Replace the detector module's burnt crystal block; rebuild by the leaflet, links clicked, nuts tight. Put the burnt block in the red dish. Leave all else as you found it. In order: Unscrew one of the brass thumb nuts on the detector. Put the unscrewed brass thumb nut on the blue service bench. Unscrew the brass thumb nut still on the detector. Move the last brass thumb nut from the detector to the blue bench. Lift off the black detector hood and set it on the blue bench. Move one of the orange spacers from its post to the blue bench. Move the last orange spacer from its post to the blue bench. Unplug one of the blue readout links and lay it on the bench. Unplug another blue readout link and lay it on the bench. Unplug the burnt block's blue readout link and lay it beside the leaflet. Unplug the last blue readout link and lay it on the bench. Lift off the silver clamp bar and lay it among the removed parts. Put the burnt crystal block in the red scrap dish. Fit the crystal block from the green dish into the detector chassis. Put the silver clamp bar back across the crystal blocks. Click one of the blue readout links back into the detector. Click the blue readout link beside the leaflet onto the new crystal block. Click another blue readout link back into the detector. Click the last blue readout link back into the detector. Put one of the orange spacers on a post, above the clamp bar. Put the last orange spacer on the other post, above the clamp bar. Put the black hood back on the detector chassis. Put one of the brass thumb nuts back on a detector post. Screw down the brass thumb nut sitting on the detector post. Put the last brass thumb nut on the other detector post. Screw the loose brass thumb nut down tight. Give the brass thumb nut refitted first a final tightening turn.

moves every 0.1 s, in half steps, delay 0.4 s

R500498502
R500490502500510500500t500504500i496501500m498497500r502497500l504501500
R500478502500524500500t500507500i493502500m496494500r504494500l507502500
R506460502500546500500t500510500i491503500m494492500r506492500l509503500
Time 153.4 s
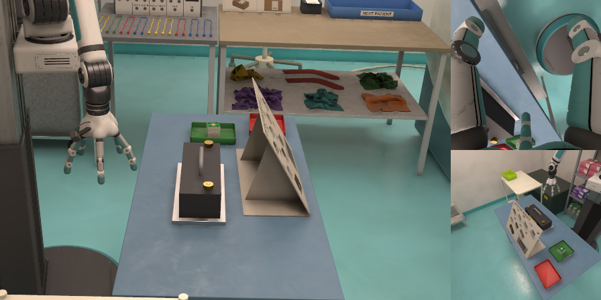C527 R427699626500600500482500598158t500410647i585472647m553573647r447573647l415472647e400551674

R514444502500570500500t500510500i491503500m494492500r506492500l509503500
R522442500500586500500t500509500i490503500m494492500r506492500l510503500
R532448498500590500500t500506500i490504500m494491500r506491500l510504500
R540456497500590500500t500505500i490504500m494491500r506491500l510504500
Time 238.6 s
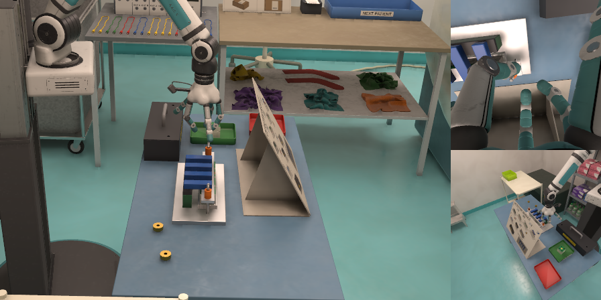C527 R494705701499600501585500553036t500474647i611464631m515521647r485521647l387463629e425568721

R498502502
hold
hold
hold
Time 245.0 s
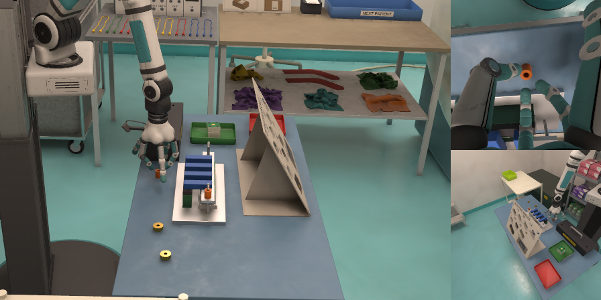C527 R459728686500600500585500552031t500477647i603466637m514519646r486519647l395466636e424572706

R563476411500552502500
R564486409500550500500l497499497
R562494409500550500500l498499498
R562498409498548500500
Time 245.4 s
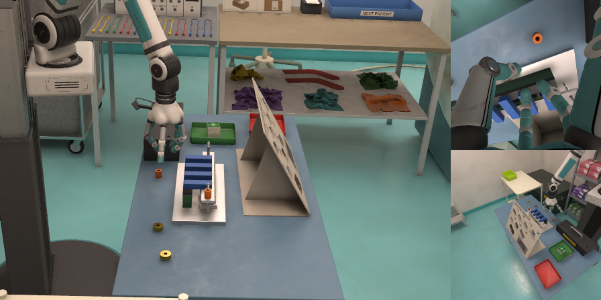C527 R467710674501600500598499520033t500476647i612463630m514520646r486520647l388464630e416566708

R564500409498546498500
R563500411498542498500
R553506423498534498500
R541512439498526498500
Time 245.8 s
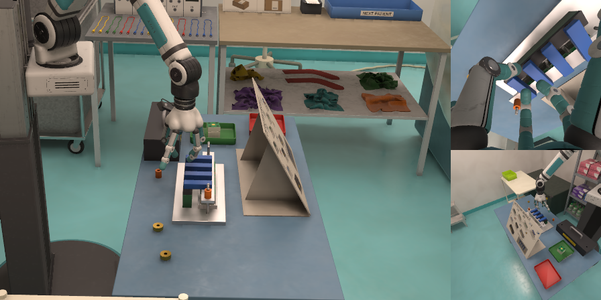C527 R482706654499600501598501481033t500476647i613464629m514520646r486520647l388464630e423575699

R521520468498516498500
R506524490
R498514500
hold
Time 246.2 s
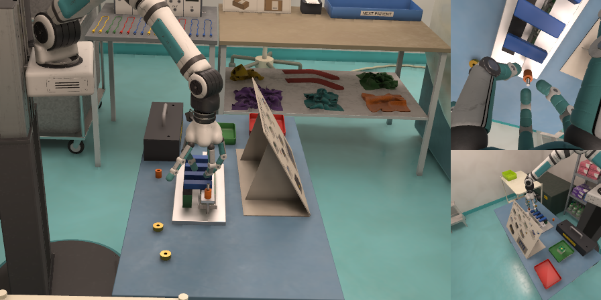C527 R496707634499600500587501451033t500476647i613464629m514520646r486520647l387463629e431588689

R498498502
hold
hold
hold
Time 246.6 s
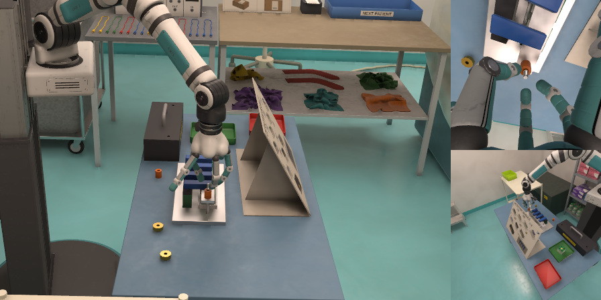C527 R499712630500600500583500445033t500476647i613464629m514520646r486520647l387463629e433594686

R498496504
hold
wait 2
R496518502
R496536502
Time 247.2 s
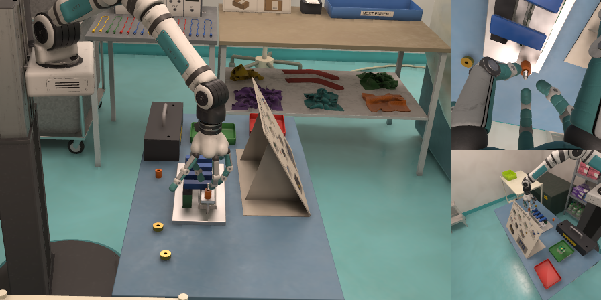C527 R499712630500600500583500445033t500476647i613464629m514520646r486520647l387463629e433594686

R496540502
R496530502
R498516502500500500500
R498504502
hold
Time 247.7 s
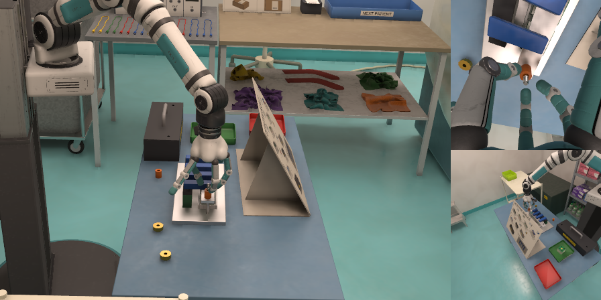C527 R499716630500600500583500445033t500476647i613464629m514520646r486520647l387463629e434596685

hold
Rt500503500m498498500r502497500
R498496502500498500500t500507500m496495500r504494500
R498496502500500500500t500510500m495492500r506492500
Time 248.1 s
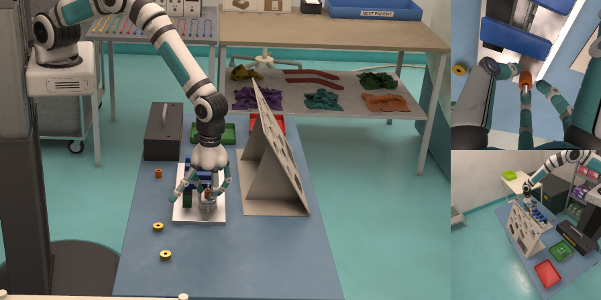C527 R499721630500600500583500445033t500476647i613464629m514520646r486520647l387463629e435599684

Rt500508500m494491500
Rt500503498i499500501m498497498r502497498l501501501
Rt500506497i496501503m497496497r504495497l504502504
Rt500507496i494502505l507502506
R498496500t500506497i494502505
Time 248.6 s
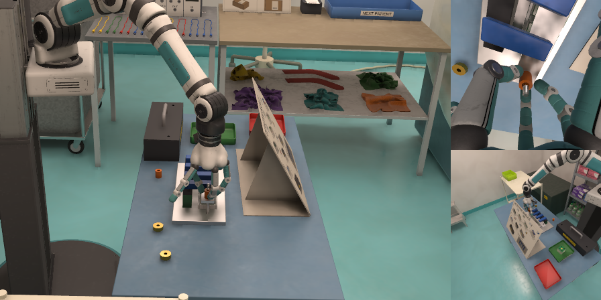C527 R499721630500600500584500445022t500482647i613464629m511516647r489515647l387463629e435599684

R498480502i494502505l506502505
R498460502t500503498i494502505m498498499r502497498l506502505
R498436502i494502504l506502505
R496424498500496500500i494502504l503501502
